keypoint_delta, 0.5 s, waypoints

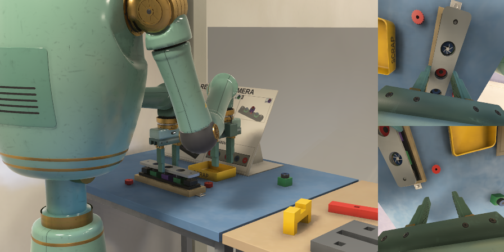R 94 402 1590, 1 100 -1, 73 0 69, 50. L -66 434 1651, -1 100 -1, -72 -1 -69, 45. Base. Camera 496, 0 18 98, 100 1 0

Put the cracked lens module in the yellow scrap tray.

R475500504 L463471540507501506492501492
